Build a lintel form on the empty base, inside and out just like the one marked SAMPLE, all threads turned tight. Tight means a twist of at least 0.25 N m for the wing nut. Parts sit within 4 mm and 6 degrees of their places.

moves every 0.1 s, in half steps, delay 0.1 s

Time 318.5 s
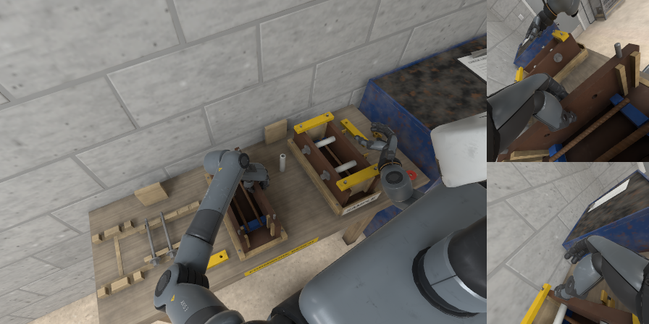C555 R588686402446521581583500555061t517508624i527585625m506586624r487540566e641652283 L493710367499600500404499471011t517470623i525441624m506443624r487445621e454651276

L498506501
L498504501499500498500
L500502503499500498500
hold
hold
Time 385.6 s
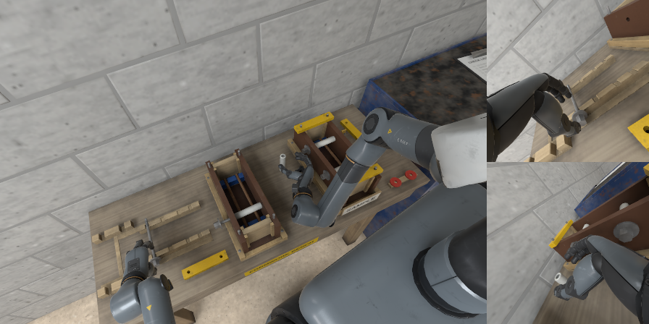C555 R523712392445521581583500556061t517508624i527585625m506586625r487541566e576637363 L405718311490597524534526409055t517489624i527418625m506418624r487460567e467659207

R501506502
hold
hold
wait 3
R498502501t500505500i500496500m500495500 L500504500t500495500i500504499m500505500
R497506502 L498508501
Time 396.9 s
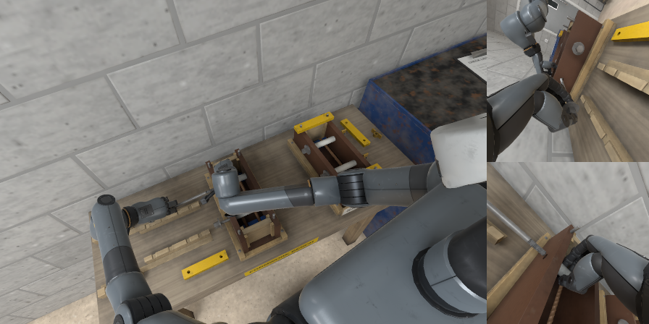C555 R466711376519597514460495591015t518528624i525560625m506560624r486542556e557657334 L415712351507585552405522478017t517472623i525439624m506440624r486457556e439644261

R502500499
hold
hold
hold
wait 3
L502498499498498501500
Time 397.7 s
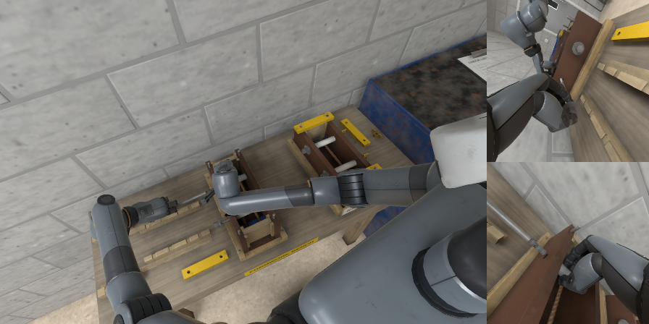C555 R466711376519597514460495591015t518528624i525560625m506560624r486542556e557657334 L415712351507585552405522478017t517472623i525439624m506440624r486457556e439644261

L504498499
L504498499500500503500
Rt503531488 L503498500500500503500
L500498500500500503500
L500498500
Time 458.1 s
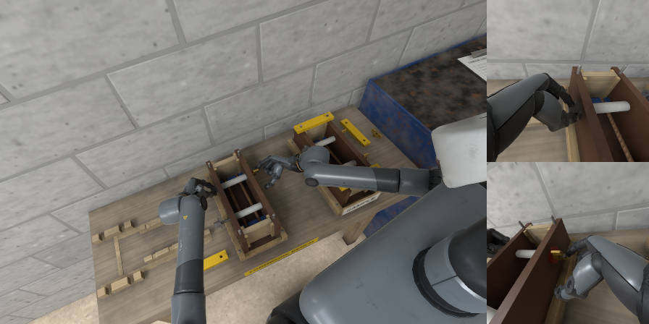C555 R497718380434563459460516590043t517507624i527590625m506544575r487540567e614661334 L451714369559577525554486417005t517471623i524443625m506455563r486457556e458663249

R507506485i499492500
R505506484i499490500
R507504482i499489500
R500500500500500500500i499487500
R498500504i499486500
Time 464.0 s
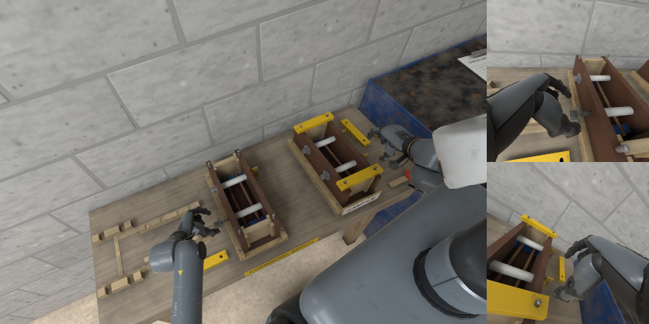C555 R598690388498596529483471594045t517504624i527587625m506544575r487540567e653635279 L454705334559576526554487417036t517490623i527418625m506456575r487460567e461659214

R560526498497514465500e501502504
R555528497497514465500e498508507
R549530496497512465500e497512512
R548534497497510465500
R546540496494510465500
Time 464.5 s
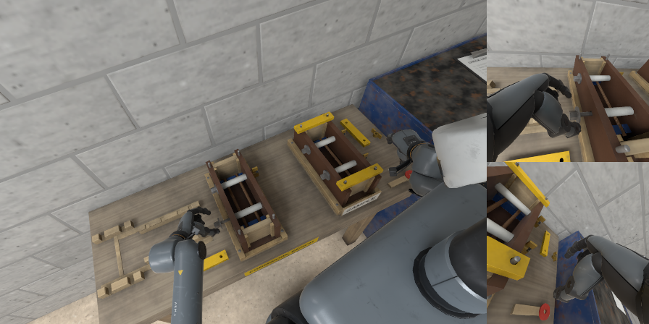C555 R616698387536590524486480597045t517504624i527587625m506544575r487540567e653637281 L454705334559576526554487417036t517490623i527418625m506456575r487460567e461659214

R545544497492510466500
R545552497494508468500
R545564497495506474500
R542570496496504481500e489518515
R536570496497502490500e492514513
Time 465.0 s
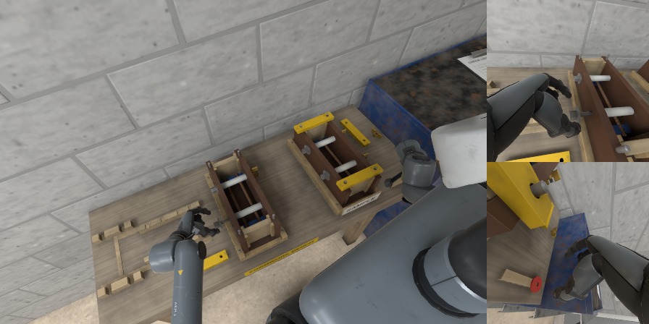C555 R628712386559579516489488599045t517504624i527587625m506544575r487540567e650643286 L454705334559576526554487417036t517490623i527418625m506456575r487460567e461659214

R530558497499500496500
R519540499
R509524498500500500500
R504512499
hold
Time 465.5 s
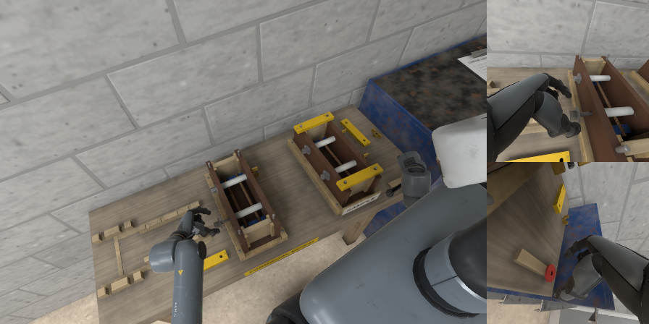C555 R634724385563577515489490599045t517504624i527587625m506544575r487540567e648645287 L454705334559576526554487417036t517490623i527418625m506456575r487460567e461659214

R500502500
hold
R500500500
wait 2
R501502502i500499500 L500502500t500499500i500502500
R501506502t500504500i499495500 L501506502t500495500i500505500
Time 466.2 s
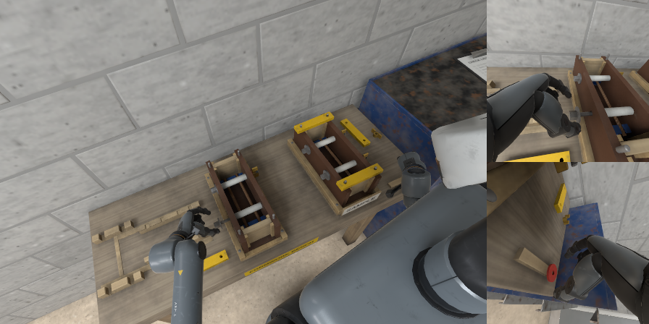C555 R634724385562577515489489599045t517504624i527587625m506544575r487540567e648645287 L454705334559576526554487417036t517490623i527418625m506456575r487460567e461659214

R504510502 L502512503
R505514504i499495500 L501518504500502500500i500505500
R505520504500502500500t500503500i499495500 L502522503t500497500i500505500
R507522502i499495500 L502524503t500497500i500505500
R504520502t500503500i499495500 L505524504t500497500i500505500
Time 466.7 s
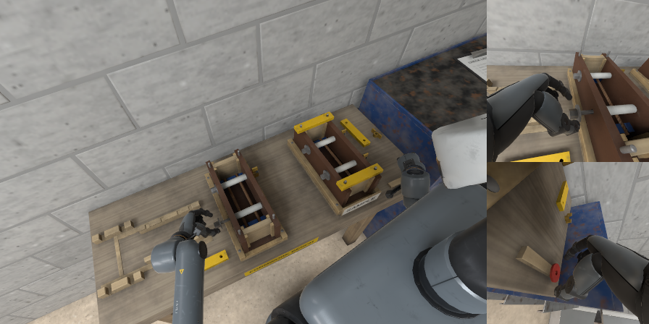C555 R635728386563577515490490599037t517509624i527580625m506544575r487540567e646648288 L455709335559576526553487416027t517484623i526425625m506456575r487460567e462660215

R504518502t500503500i499495500 L505520504t500496500i500505500
R506514501t500503500i499495500 L504514502t500496500i500504500
R503510500t500503500i499494500 L500510500t500496500i500505500
Rt500504500i499494500 Lt500496500i500505500
Rt500504500i499494500 Lt500496500i500505500
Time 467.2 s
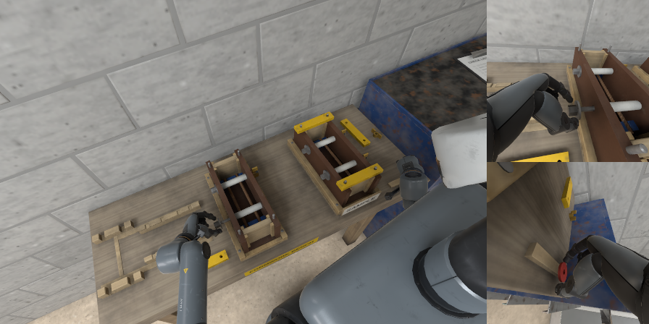C555 R636732386563577515490490599027t517513624i526571625m506544575r487540567e645649289 L455714336559576526553487416018t517479623i525433625m506456575r487460567e462661216

Rt500505500i499494500 Lt500496500i500505500
Rt500505500i499494500 Lt500496500i500505500
Rt500501500i500498500 L502500499t500496500i500505500
Rt500506499i499494498m500500499r500500499 Lt500496500i500505500
Rt501512498i499488496m500500497r500500497 Lt500496500i500505500
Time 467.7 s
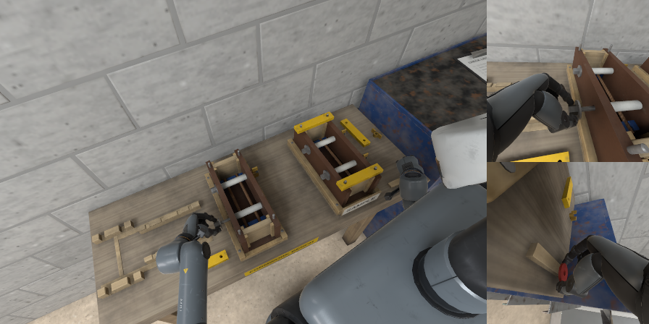C555 R636732387563577515490490599023t517516624i525567626m506544575r487540567e645649289 L456714336559576526553487416010t517474624i525439625m506456575r487460567e463661216

Rt502517497i499484494 Lt500498500i500503499
Ri499485495m500500497r500500497 Lt500493498i499508497m500500498r500500498
Rt503517497i499484495m500500497r500500497 Lt501486496i499513494m500500497r500500497
Rm500500497r500500497 Lt502484495i499514494
Rm500500497r500500497 Lt502484495i499515494m500500497r500500497
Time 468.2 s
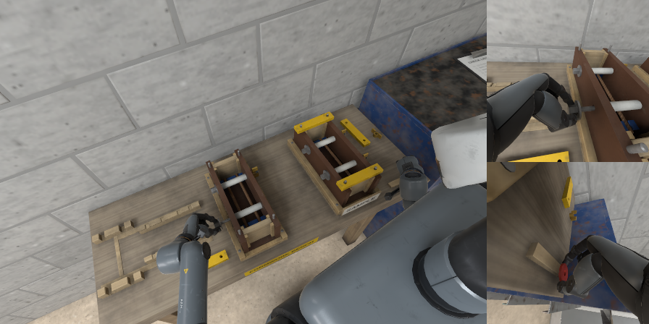C555 R636732387563577515490490599020t516518623i525565625m506544571r487540563e645649289 L456714336559576526553487416006t516472623i524442624m506456573r487460564e463661216

Lt503484496m500500497r500500497
Rm500500497r500500497 Lm500500497
Lm500500497r500500497
L499500498
Rm500500497r500501498 Lm500500497r500500497
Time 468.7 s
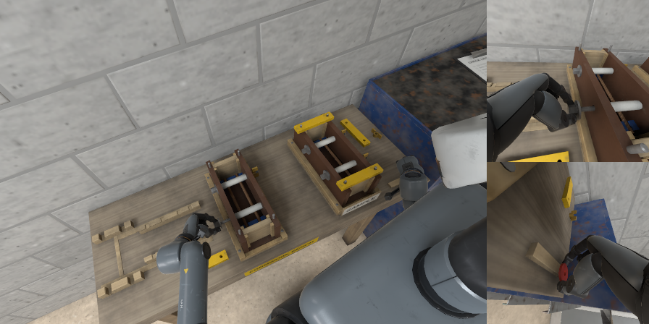C555 R636732386563577515490490599020t516518623i525565625m506544567r487540559e645649289 L456714336559576526553487416006t516471623i524442624m506456568r487460560e463661216

hold
Lm500500497r500499498
Rm500501499r500502499
hold
R500498500 L501502502m500499498r500499499
R500490500 L502504503
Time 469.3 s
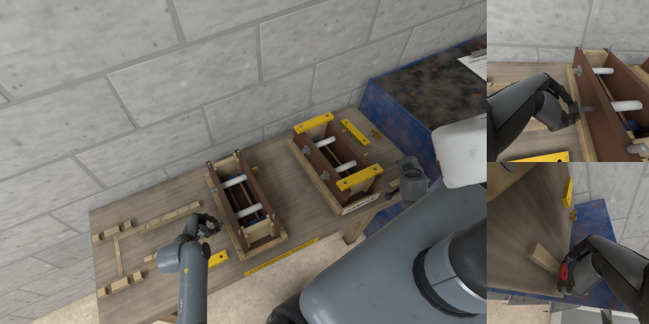C555 R636732387563577515490490599021t516518623i525565625m506545564r486543556e645649289 L456714336559576526553487416006t516471623i524443624m506455564r487458557e463661216

R498478501501498502500 L508502504
R494464502499496506500e521474495 L515502507
R488448504498492511500e530460493 L522502509
R478438507499488518500e534452492 L522502509
R467430509496484525500 L522502509
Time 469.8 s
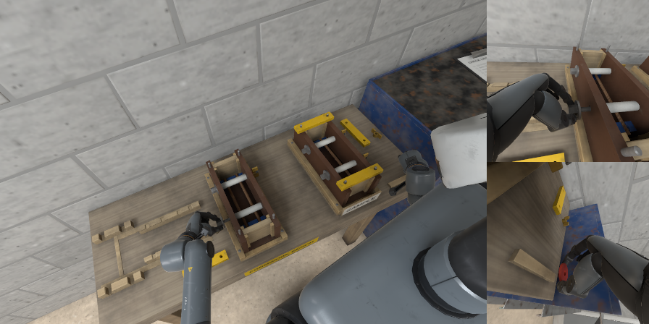C555 R633721388555582518485489598021t516518623i525565625m506545564r486543556e651641287 L459714337559576526553487416006t516471623i524443624m506455563r487458557e464663217

R452426513493482528500 L520502507
R439428515493482530500 L518502507
R429434515491484529500 L512502506
R419440512489484528500e525448541 L510502503
R416446510487484529500t505517497e520452547 Lt505484496r500499500
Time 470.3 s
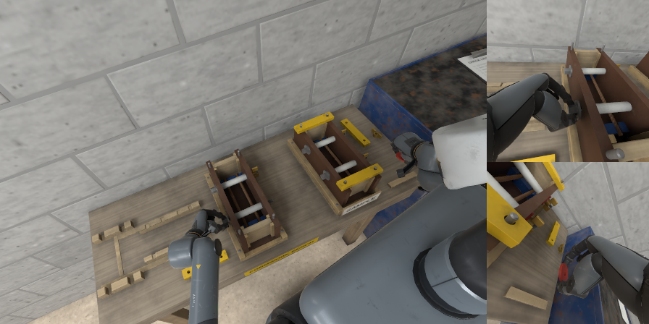C555 R615702391527595518471490595021t516518623i525565625m506545564r486543556e660626293 L463714339559576526553487416006t516471623i524443624m506455563r487458557e466664218

R413452507486486528500e514460552 L503504500
R408458503485488526500e506472555
R404466501482490526500e503478558 L501502502
R403472497482492526500e497484560
R402480492481494524500
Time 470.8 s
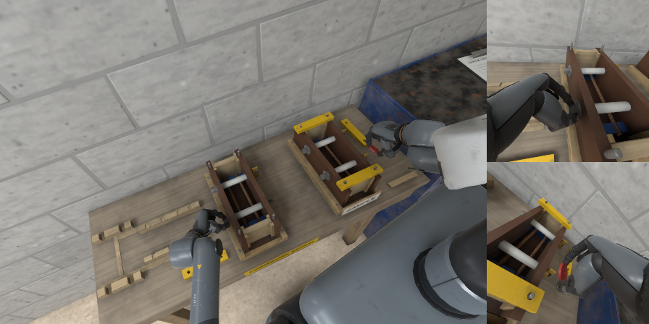C555 R588692391501600504463496593021t517518623i525565625m506545564r486543556e661619308 L463714339559576526553487416006t516472623i524443624m506455563r486457557e466664218

R402486488479496525500
R404492484479496525500
R405500478478498524500
R405506475477500522500
R405512473477502522500
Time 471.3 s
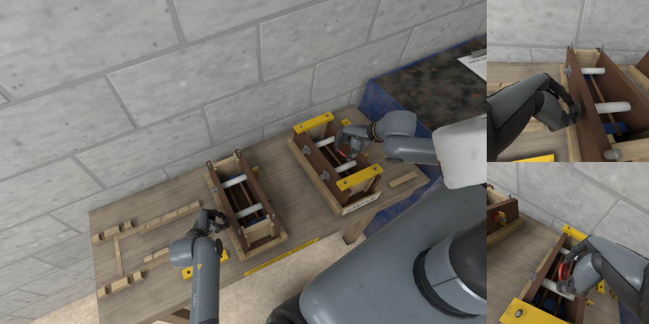C555 R561691385479596483460507591021t517518623i525565625m506545564r486543556e655625322 L463714339559576526553487416006t516472623i524443624m506455563r486457557e466664218

R406518467478504524500t502517497
R411524464477506522500
R413530462475508523500
R416536460475510523500
R418540456477512522500
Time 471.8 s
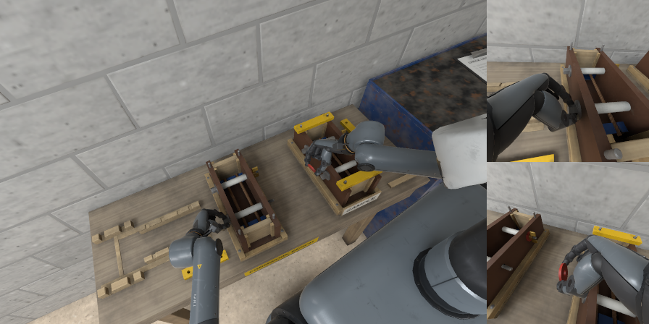C555 R535698374457583464463520591021t516518623i525565625m506545564r486543556e644644325 L463714339559576526553487416006t516472624i524443624m506455563r486457557e466664219

R424544454478514521500e451564474
R430550455478516521500
R438550459479516518500
R447546465483514515500
R459536475490510510500
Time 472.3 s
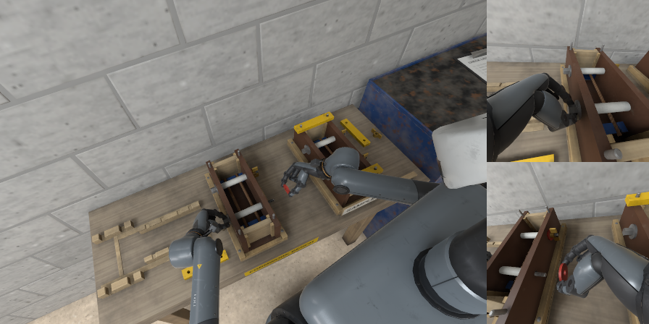C555 R515710363439566457471532590021t516518623i525565625m506545564r486543556e630660316 L463714339559576526553487416006t517472624i524443624m506455563r486457557e466664219

R475524483495506506500
R486512491498502504500
R495508496
hold
R500500500
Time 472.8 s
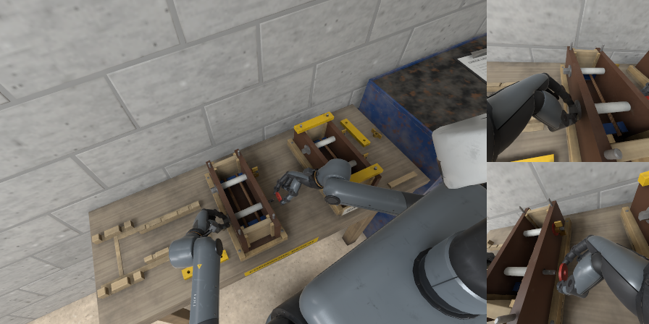C555 R511713360436563456472533590021t516518623i525565625m506545564r486543556e627663313 L463714339559576526553487416006t517472624i524443624m506455563r486457557e466664219

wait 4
R497500500498502501500
R494502499
R492502499498502501500
R489502495498502501500
R485502493 Lt505484495i499513495
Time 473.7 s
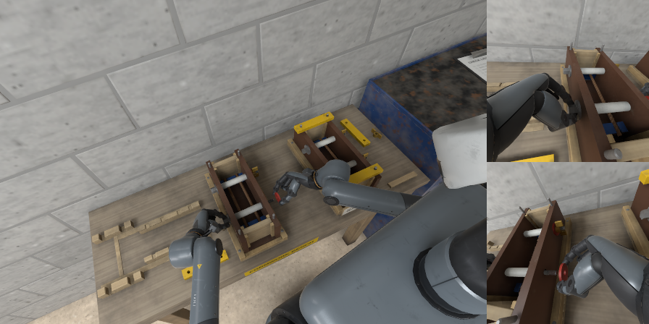C555 R510714359434562457473534590021t516518623i525565625m506545564r486543556e625664312 L463714339559576526553487416006t517472624i524443624m506455563r486457557e466664219

R485502493500502500500
R484500495
R482500493
R482498493
R482498493
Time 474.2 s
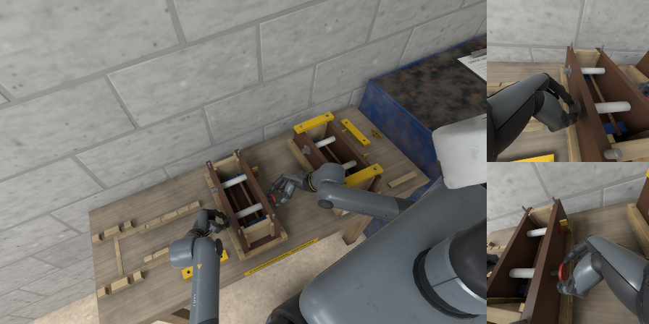C555 R505714357434562457474534590021t516518623i525565625m506545564r486543556e621666310 L463714339559576526553487416006t517471623i524442624m506455563r486457557e466664219

R486500495
R490500497
R496500498t505517497
hold
hold
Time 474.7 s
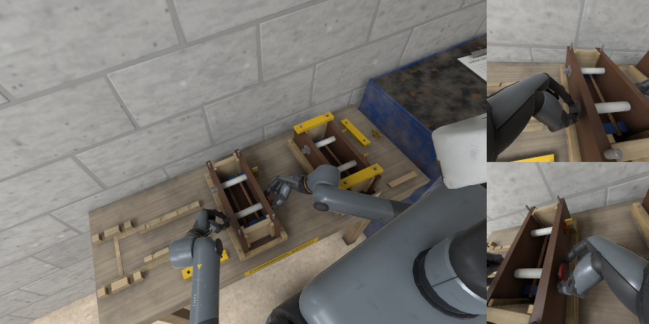C555 R503714356434562457474534590021t516518623i525565625m506545564r486543556e619667310 L463714339559576526553487416006t517471623i524442624m506455563r486457557e466664219

hold
Rt502509499i499492498
R498502501t499500500i500499500
Rt500499500i500501500
Rt500498500i500501500
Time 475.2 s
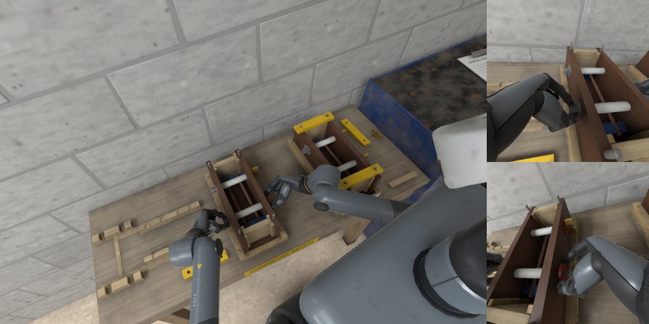C555 R502714357434562457474534590023t516516623i525567625m506545564r486543556e619667310 L463714339559576526553487416006t517471623i524442624m506455563r486457557e466664219

Rt501498500i500502500
Rt501497500i500503500
R504496502t501492500i501512500m500499504r500499504
R510490503t502485500i502516500m500500506r500497506
R519482509t501483500i502519500m500500506r500497507
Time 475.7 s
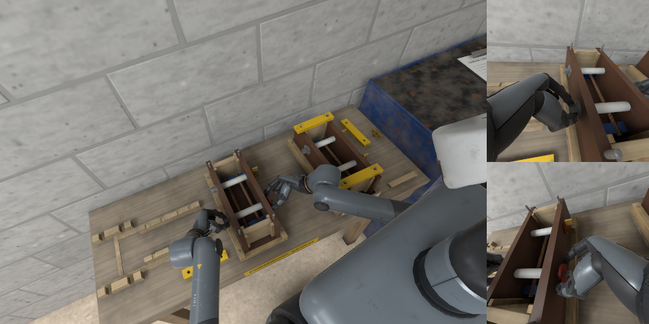C555 R503713357434562457474534590036t517508624i526577625m506544567r487542560e620667310 L463714339559576526553487416006t517471623i524442624m506455563r486457557e466664219

R529474513t500483500i502518500m500500506r500499506
R543468521502498499500i501514500m500499505r500500504
R553462525503498498500t500497500m500499504r500500503e552466524
R566458533507496492500t500502500e559456529
R574458537512492489500t500503500
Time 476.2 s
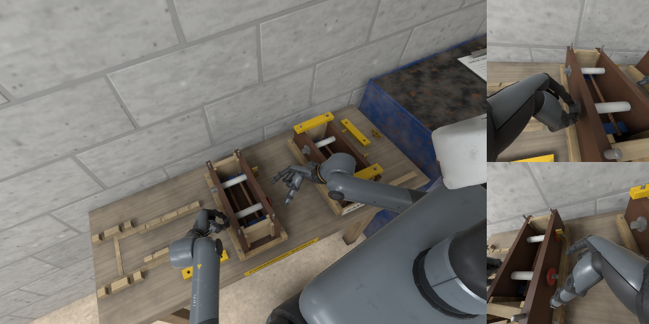C555 R517704363436565458474532591060t517494624i528597625m506543574r487540566e632659314 L463714339559576526553487416006t517471623i524442625m506455563r486457557e466664219

R578462542518490484500
R579466544520488480500
R582470544521488477500
R582474547523490478500
R581480550523490478500
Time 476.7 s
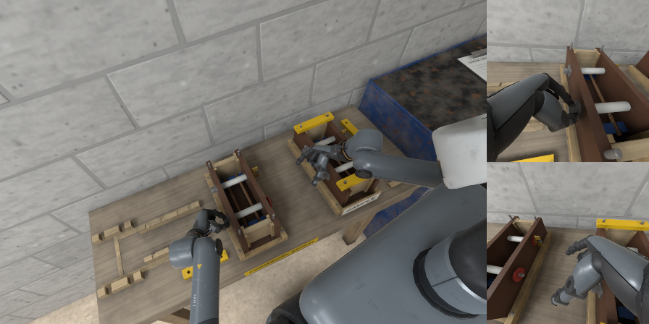C555 R542695377456584469469518593059t517495623i528597625m506543574r487540567e647642320 L463714339559576526553487416006t517471623i524442625m506455563r486457557e466664219

R581482550522490476500
R582486551524492475500
R581490552524494475500
R579494554524494475500e521450505
R579496556523494473500
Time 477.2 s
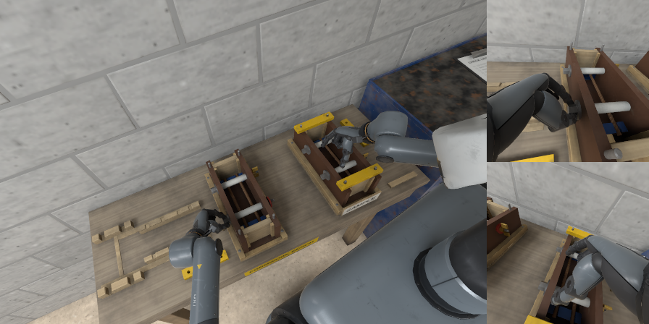C555 R564692390477596485465506594059t517495623i528597625m506543574r487540567e655626322 L463714339559576526553487416006t517471623i524442625m506455563r486457557e466664219

R579500556523496473500
R577504558521498475500
R575510559520498473500
R574514560520500470500 Lt503484495
R571518562520500470500
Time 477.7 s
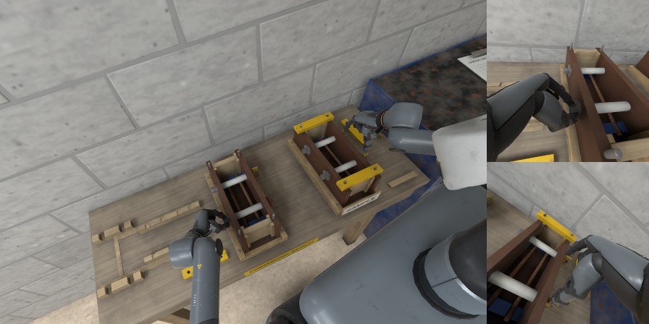C555 R586694407503600505463497593059t517495623i528597625m506543574r487540567e657622322 L463714339559576526553487416006t517471623i524442625m506455563r486457557e466664219

R568522562520502470500
R565528561519502469500e486522515
R562536561516502468500e481528519 L500502500
R558542562515504469500e474540519
R555550561513504471500e467550519
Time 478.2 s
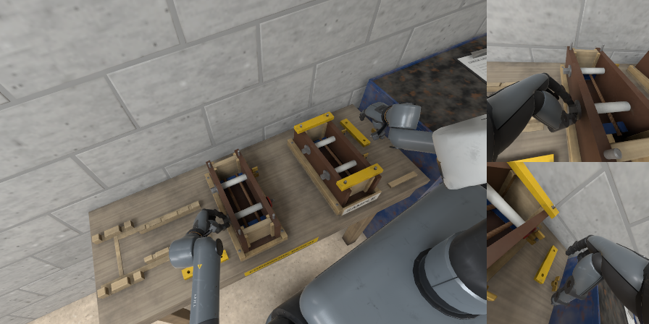C555 R605703424532593520463493593059t517495623i528597625m506543574r487540567e652629327 L463714339559576526553487416006t517471623i524442625m506455563r486457557e467664218

R549560556513504473500e463554520
R542566551509504478500e459554518
R532566541505502486500
R524558529504500492500
R516544518
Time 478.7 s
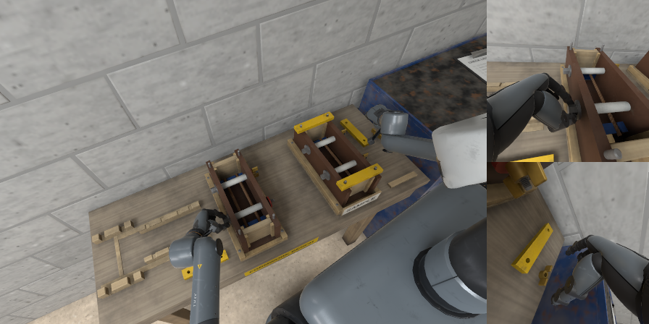C555 R616719437548584525464493593059t517495623i528597625m506543574r487540567e641642332 L463714339559576526553487416006t517471623i524442625m506455563r486457557e467664218

R509528508
R502514503
R501506502
hold
hold
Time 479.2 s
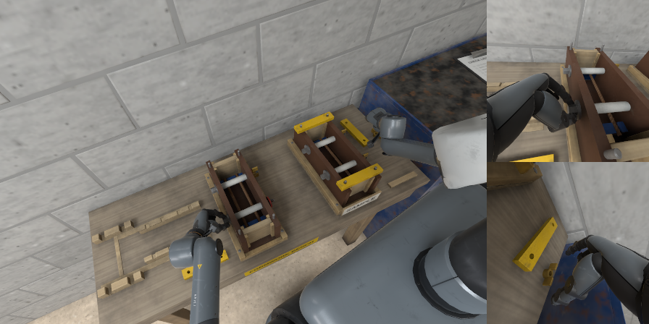C555 R618723439548584526464493593059t517495623i528597625m506543574r487540567e639644332 L463714339559576526553487416006t517471623i524442625m506455563r486457557e466664218

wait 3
R500504500t500506500i500496500
R500508500
R501514502502500499500
R502518503t500505500i500497500
R504522502t500505500i500497500
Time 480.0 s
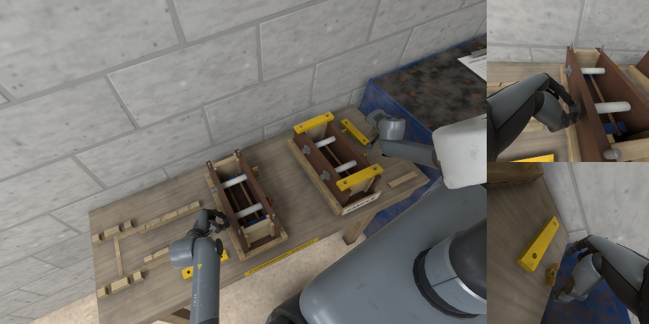C555 R618726439548584526464492593050t517502624i528593625m506543574r487540567e637646332 L463714339559576526553487416006t517471623i524442625m506455563r486457557e466664218

R504524502t500505500i500497500
R504524502502500499500t500505500i500497500
R504520502t500504500i500497500
R503516500t500504500i500497500
R501508502t500504500i500497500
